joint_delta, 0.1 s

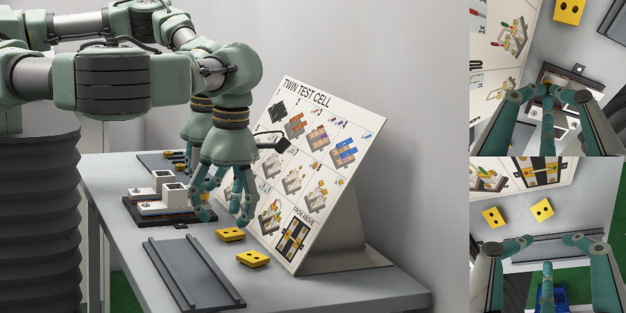R joints 111 70 -111 116 -117 103 -40, 411 -379 100, 0 1 -100, -61 -79 -1, 55, tips 0 -35 146, 31 17 147, -31 18 147. L joints 100 -6 -104 83 -105 91 -69, 447 -125 69, 0 0 -100, -61 -79 0, 7, tips 0 11 147, 10 -5 147, -10 -6 147. Torso joints 338. Base. Camera 10 -1537 535, 32 91 -27, 95 -32 4

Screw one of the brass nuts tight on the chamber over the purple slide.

R500500500500500500500501t500500500i500500500m500500500 L486505518501473522840499t500500500i500500500m500500500 B500500500
